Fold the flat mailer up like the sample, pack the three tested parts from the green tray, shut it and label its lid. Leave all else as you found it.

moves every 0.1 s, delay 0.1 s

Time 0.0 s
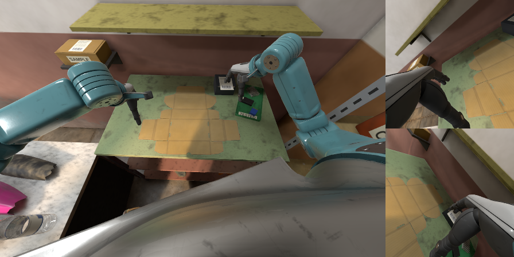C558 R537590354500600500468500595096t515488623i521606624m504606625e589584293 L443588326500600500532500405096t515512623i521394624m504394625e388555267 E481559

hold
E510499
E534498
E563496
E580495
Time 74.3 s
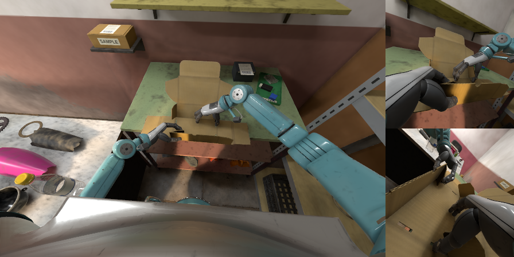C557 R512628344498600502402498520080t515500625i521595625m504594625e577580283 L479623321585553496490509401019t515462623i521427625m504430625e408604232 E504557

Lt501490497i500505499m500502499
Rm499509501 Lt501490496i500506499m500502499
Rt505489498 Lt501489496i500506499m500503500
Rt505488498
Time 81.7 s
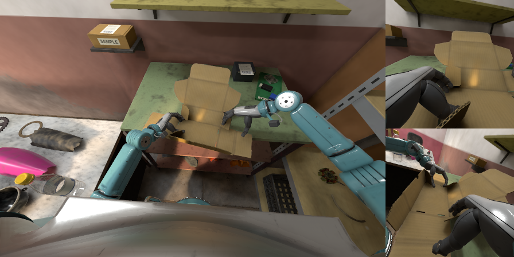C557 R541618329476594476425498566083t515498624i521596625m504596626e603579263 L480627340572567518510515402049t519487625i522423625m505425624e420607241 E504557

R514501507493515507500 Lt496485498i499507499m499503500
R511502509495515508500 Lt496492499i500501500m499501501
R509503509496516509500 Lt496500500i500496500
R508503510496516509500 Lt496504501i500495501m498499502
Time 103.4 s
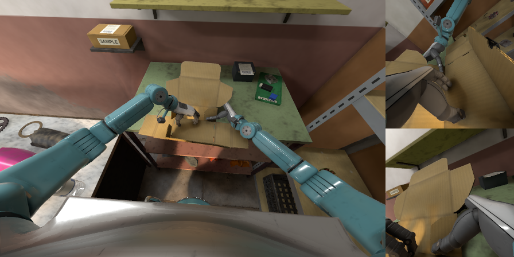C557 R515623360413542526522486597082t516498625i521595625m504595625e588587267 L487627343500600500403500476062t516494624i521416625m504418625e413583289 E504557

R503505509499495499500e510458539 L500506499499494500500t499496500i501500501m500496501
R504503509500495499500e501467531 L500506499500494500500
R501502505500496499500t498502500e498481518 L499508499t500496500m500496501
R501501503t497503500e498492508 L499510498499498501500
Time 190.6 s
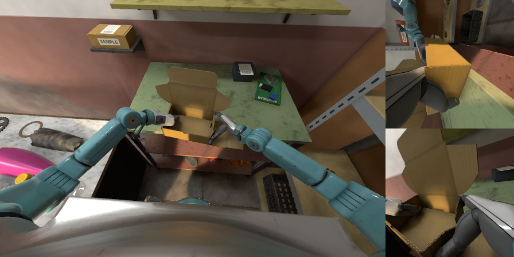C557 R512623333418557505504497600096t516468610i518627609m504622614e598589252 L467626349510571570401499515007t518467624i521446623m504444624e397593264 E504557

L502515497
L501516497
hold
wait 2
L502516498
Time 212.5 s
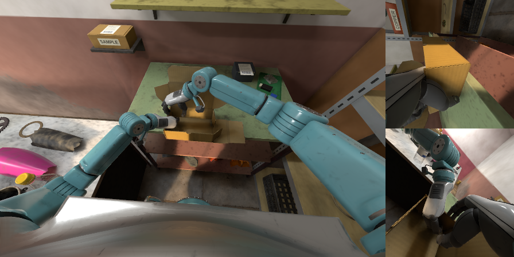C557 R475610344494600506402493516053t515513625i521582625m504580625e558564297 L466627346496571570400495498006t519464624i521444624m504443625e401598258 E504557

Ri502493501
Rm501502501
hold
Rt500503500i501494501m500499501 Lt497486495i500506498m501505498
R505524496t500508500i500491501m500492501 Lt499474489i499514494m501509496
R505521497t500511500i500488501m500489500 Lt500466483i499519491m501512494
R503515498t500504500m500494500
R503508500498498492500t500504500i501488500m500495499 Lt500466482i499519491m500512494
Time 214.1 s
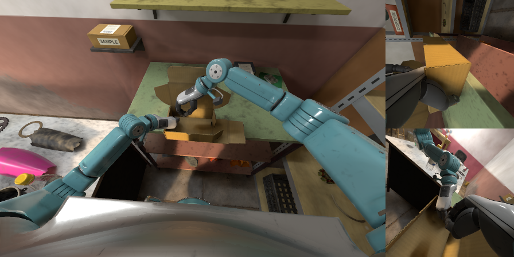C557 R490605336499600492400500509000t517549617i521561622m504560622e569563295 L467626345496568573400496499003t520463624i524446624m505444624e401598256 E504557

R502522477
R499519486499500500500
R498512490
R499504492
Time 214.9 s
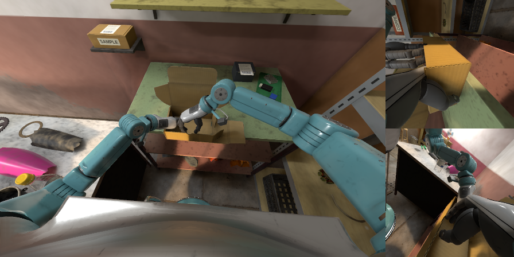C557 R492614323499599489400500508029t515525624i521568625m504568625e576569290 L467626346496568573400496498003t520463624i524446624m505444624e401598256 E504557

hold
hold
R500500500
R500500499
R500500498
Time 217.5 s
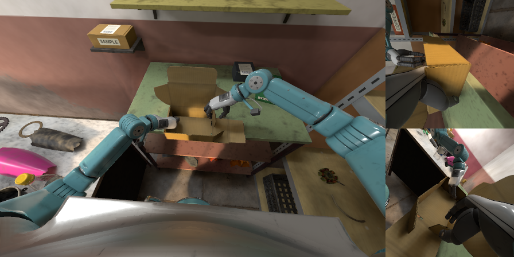C557 R520612340501599510400500510029t515525624i521569625m504568625e593564284 L467626345496568573400496498005t518464624i520445624m504444625e402598256 E504557

R500517500
R499509500
R499504501
hold
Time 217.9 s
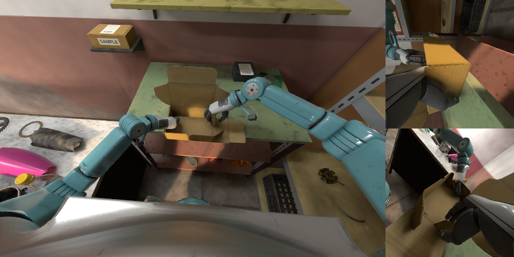C557 R520618340501599510400500510029t515525624i521569625m504568625e592567284 L467626345496568573400496498005t518464624i520444624m504443625e402598256 E504557

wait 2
Rt500504500i500495500m500495500
hold
Rt500504500i500495500m500495500
Rt500503500i500495500m500495500
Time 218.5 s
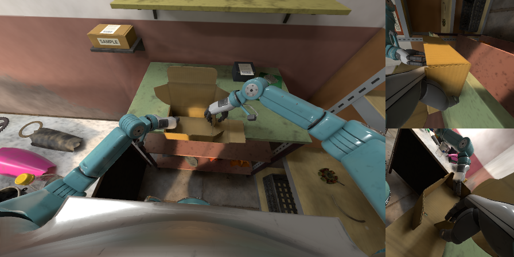C557 R520618340501599510400500510023t515527624i521565625m504565625e592567284 L467626345496568573400496498005t518464624i520444624m504443625e402598256 E504557

Rt500503500i500495500m500495500
Rt500503500i500495500m500495500
Rt500504500i500495500m500494500
Rt500504500i500495500m500495500
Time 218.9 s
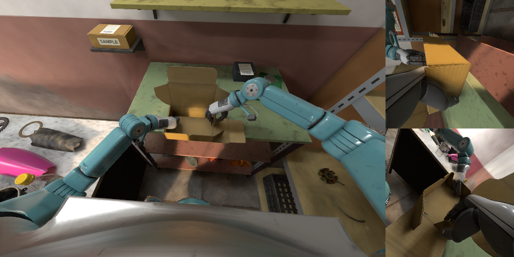C557 R520618340501599510400500510014t515531624i521559626m504559626e592567284 L467626345496568573400496498005t518464624i520444624m504443625e402598256 E504557

Rt500504501i500494500m500494500
Rt500504500i500494499m500495499
Rt500505500i500495500m500499500
Rt500508497i500495498m500497498
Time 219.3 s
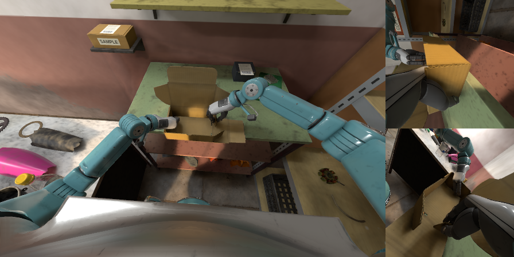C557 R520618340501599510400500510004t515535625i521553626m504554626e592567284 L467626345496568573400496498005t518464624i520444624m504443625e402598256 E504557

Rt502521491i499488494m500491495
Rt504532483i498480488m501486492
Rt505534482i498479488m501485492
R499500501i498479488
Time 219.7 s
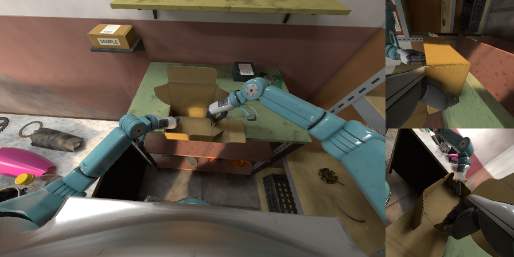C557 R520618340501599510400500510000t515539623i521550624m504554625e592567283 L467626345496568573400496498005t518464624i520444624m504443625e402598256 E504557

R498500501
R497500500 L499503502
R497500500
R497500501
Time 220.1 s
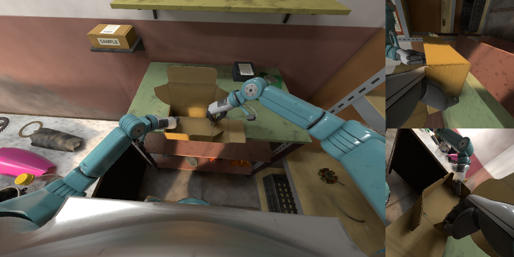C557 R519618340501599510400500510000t516539623i521549624m508552625e591567284 L467626345496568573400496498005t518464624i520444624m504443625e402598256 E504557

R497500501
Lt499488496m500503499
hold
hold
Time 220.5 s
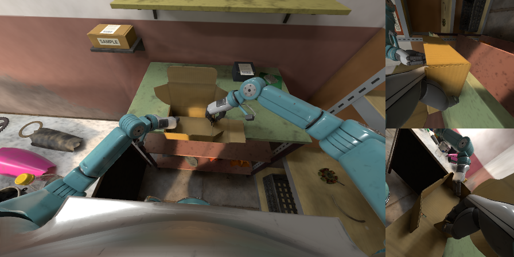C557 R519618340501599510400500510000t516538623i521549624m508551625e591567284 L467626345496568573400496498005t518464624i520444624m504443625e402598256 E504557

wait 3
Rt505534482
hold
hold
Rm497487492
hold
R500502501 L499503502500499500500
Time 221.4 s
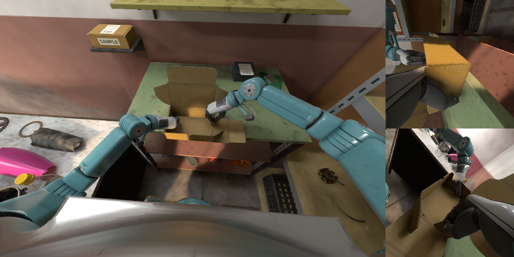C557 R518618340501599510400500510000t516539623i521550624m504551625e591567284 L467626346496568573400496498005t518464624i520444624m504443625e402598256 E504557

R500503502m501489494 L500503503499499500500
R500504501
R500505501 L499502502500500501500
R501506500 L499502502500500501500
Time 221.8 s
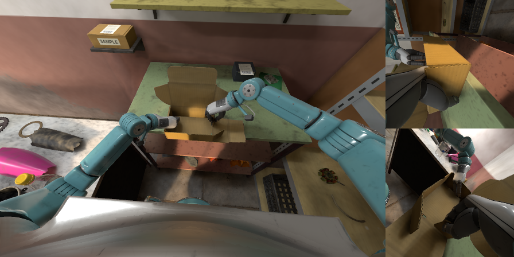C557 R518619341501599510400500510000t516539623i521550624m503551625e590567284 L467626346496570571400496498005t518464624i520444624m504443625e402598258 E504557

R501507499
R501507498
R501507499
R501506499
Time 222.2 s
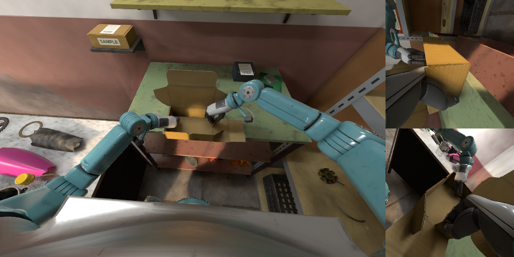C557 R518620340501599511400500510000t516539623i521550624m503551625e590568284 L467626346495571570400495498005t518464624i520444624m504443625e402598258 E504557

hold
R501505500
R501505500499500500500
hold
hold
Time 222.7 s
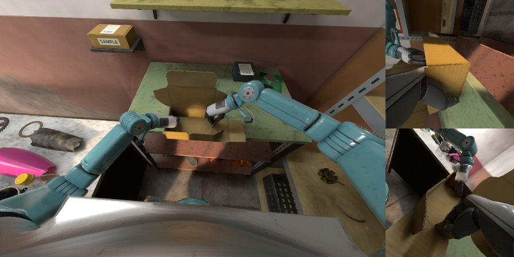C557 R518620340501599511400500510000t516539623i521550624m503551624e590568284 L467626346495571570400495498005t518464624i520444624m504443625e402598258 E504557

hold
R501504502 L500501503
R501504505 L500501505
R502502508 L500501508
R502502509 L500501510
R502501510 L500501509503500499500
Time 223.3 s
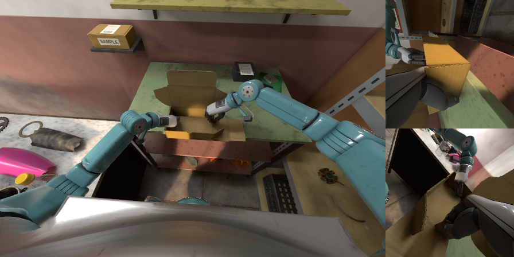C557 R518620341501599510400500509000t516539623i521550624m503551624e589568284 L467626347495571570400495498005t518464624i520444624m504443625e403598260 E504557

R501501507 L500503507504502498500
R501501504 L499506505506504498500
L498509503507505498500
R501502503t504533482 L497512503507505498500t498486495
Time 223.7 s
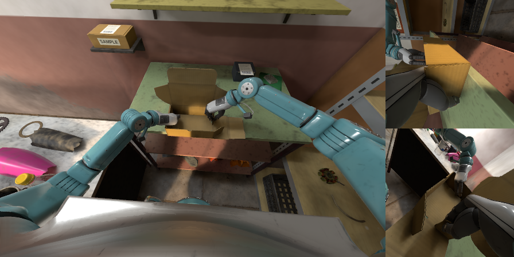C557 R518620344501599510400500509000t516539623i521550624m503551624e588568286 L467626350498570571400497500006t519465625i520445624m504444625e402597261 E504557

L497513503506505498500i500503499
R501503503 L497514503506505498500
hold
hold
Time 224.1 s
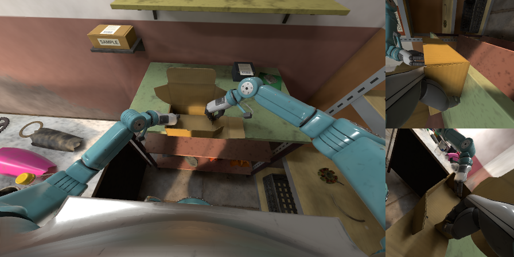C557 R518620344500599511400499509000t516539623i521550624m503551625e587568286 L467626351499569572400497501006t520466625i521446624m504445624e401597262 E504557

hold
L498512501
R501502503 L498511501
R501501502 L499508500
R501499501 L499505498
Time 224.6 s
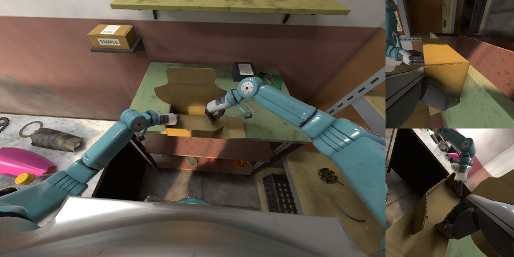C557 R518620344500599510400500509000t516539623i521550624m503551625e588568286 L467626350499569572400497501005t520465624i521446624m504445624e402597262 E504557

R500500498 L499504494507504497500
R500500494500499500500 L499504490506503497500
R500501491 L499505486
R500501490499499500500 L499505484505502498500
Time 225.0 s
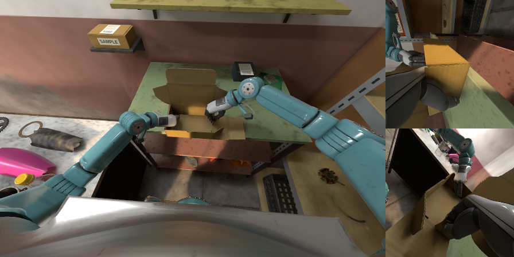C557 R518619342500599511400499508000t516539623i521550624m503551625e589567285 L467626348499568574400497501006t518466624i521446624m504445624e401597259 E504557

R501502493 L499505488504502498500t500486495
R501502497 L500505492
L500505495
hold
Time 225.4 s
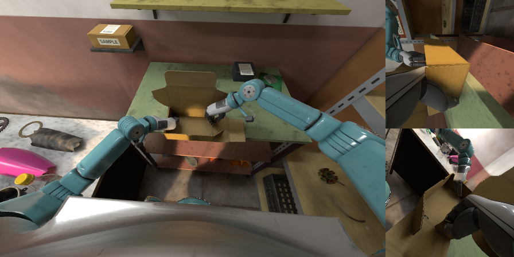C557 R518619339500599510400499508000t516539623i521550624m503551624e591568284 L467626345499566575400498500006t517466624i521446624m504445624e400598255 E504557

Lt502485495
hold
L500500500500500500500
hold
hold
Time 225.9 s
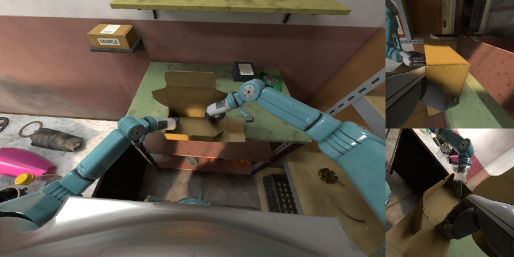C557 R518619339500599510400499508000t516539623i521550624m503551624e591568284 L467626344497567574400497499006t518466624i521446624m504445624e401598255 E504557

hold
Lt501486496
L500500500500500500500t502486496
Rt503533482
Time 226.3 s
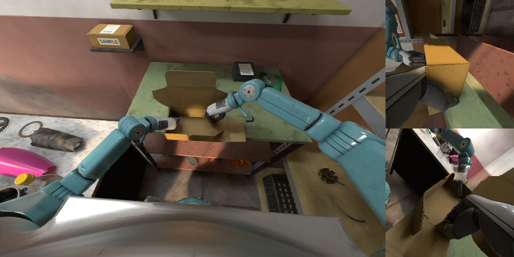C557 R518619339500599510400500508000t516539623i521550624m503551624e591568283 L467626345497567574400497499005t518465624i521445624m504444624e401598255 E504557

Lm500503499
hold
Lt501490497i500503499m500502499
L500502498502503498500t500497499i500501500m500501500
L500504497503505497500t500501500i500499500m500499500
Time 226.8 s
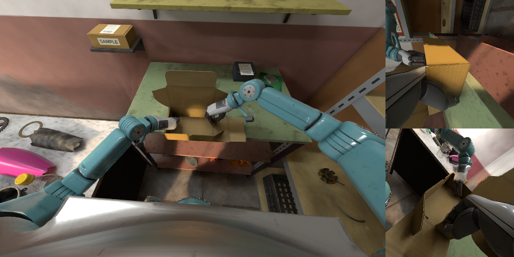C557 R518619339500599510400500508000t515539623i521550624m503551624e591568283 L467626345497567574400496499006t519465625i521445624m504444625e401598255 E504557

L500505496503504497500i500498500m500498500
L499505497t500500499i500497500m500497500
Lt501500499i500497500m500497500
Lt500503499i500494500m500493500
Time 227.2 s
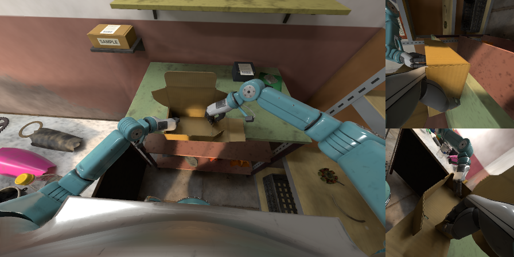C557 R518619339500599511400499508000t515539623i521550624m503552625e590568284 L467626344500566575400499501012t518470625i521443624m504442625e399598255 E504557

Lt499509499i500487501m500488500
Lt498516499i500482501m500484500
Lt498519500i500480501m500482501
Lt499517500i500475500m500482501
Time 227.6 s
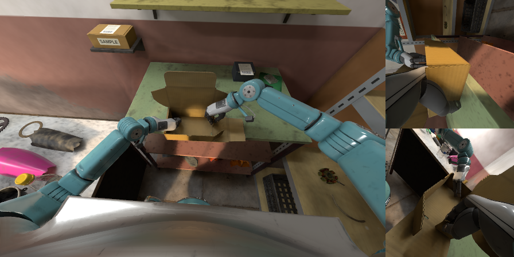C557 R518619339500599511400499507000t515539623i521550624m503552625e590568284 L467626344501566575400499502038t516481624i521428625m504428625e399598255 E504557

Lt499516500i501472498m500482500
Lt500515500i501471496m500483500
Li501482497
Li500501501
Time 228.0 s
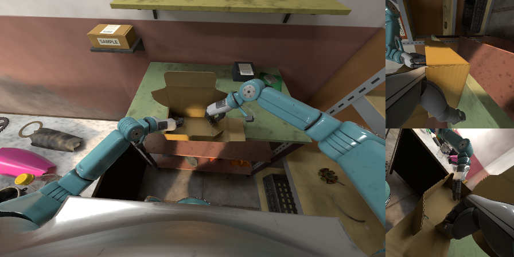C557 R518619339500599511400499507000t515539623i521550624m503552625e590568284 L467626344501566575400499502081t515499624i521398624m504408625e399597255 E504557

L498504500i500510503
hold
L498503500
L498501499
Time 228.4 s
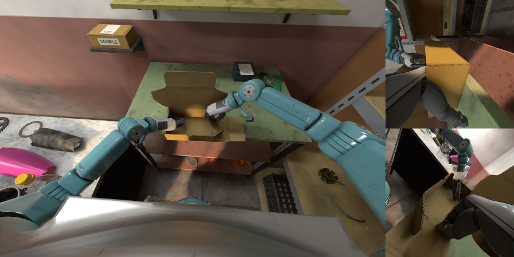C557 R518619339500599511400499507000t515539623i521550624m503552625e590568284 L467626344501566575400499502089t515505624i521400625m504402625e399597255 E504557

L498498499
L498496499501501500500
Ri498478488m502487493 L499491499499501500500
L499486499496501499500
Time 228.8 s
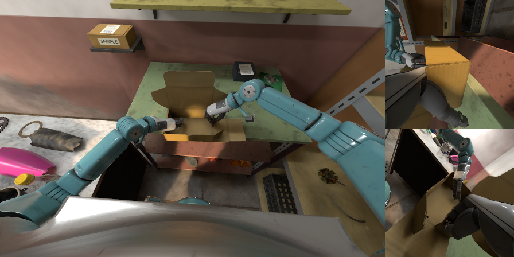C557 R518619339500599510400499507000t514539623i521550624m503553625e591568283 L467625343501566575400499502088t515505624i521401625m504402625e399597255 E504557

R500500500500500500500 L499483499490500499500
L499482498485499499500
L499482497482499499500
L498482497481498499500
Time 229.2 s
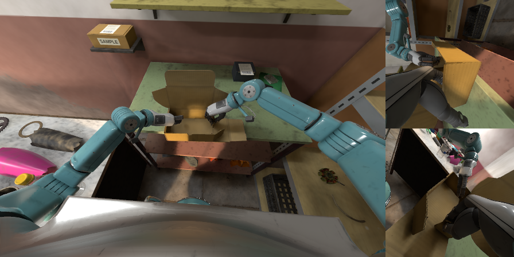C557 R518619339500599510400500508000t514539623i521550625m503552625e591568283 L466618342501575566400500502088t515505624i521401625m504402625e397594260 E504557

L497481498481497499500
L498481498481496499500
L501482498482494499500e511494522
L504484497484492499500
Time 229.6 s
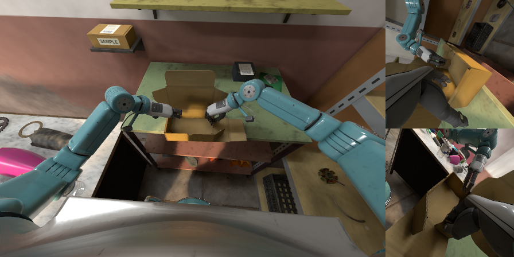C557 R518619339500599510400500508000t514539623i521550625m503552625e591568283 L465611340500591542400501498088t515505624i521401625m504402625e399590271 E504557

L510488497487489499500
L516493496489486498500
L519496496490484497500
L519496496490484497500
